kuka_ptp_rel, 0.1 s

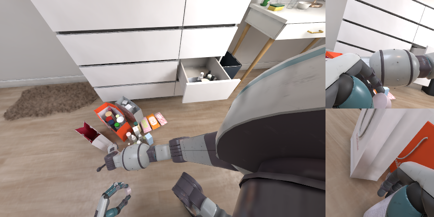R joints 61 6 -51 65 -22 -62 84, 722 13 62, 0 0 -100, 91 -41 0, 71, tips 21 12 153, 30 104 154, 6 104 155. L joints 68 61 -89 105 24 29 60, 421 91 290, -24 -82 -52, -83 45 -34, 31, tips 21 -31 153, 30 -84 154, 5 -82 154. Torso joints 112. Camera 284 -57 1024, 36 -45 -82, -78 -62 0

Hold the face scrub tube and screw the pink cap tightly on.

R: PTP_REL {A1 0.14, A2 -0.15, A3 -0.16, A4 -0.43, A5 -0.02, A6 -0.04, A7 0.39}
R: GRIP(71.7)
L: PTP_REL {A1 -0.24, A2 -0.03, A3 0.18, A4 -0.34, A5 0.40, A6 1.02, A7 0.23}
L: GRIP(16.4)
